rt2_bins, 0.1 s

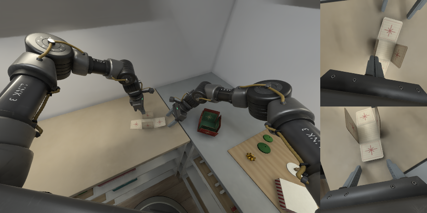R 586 22 825, -13 56 -82, 98 22 0, 73. L 590 181 872, 4 -17 -99, -97 -23 0, 0. Base. Camera 129 10 1425, 68 10 -73, 14 -99 0

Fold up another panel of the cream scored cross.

0 128 128 126 118 126 128 162 128 128 128 128 128 128 254 128 128 128
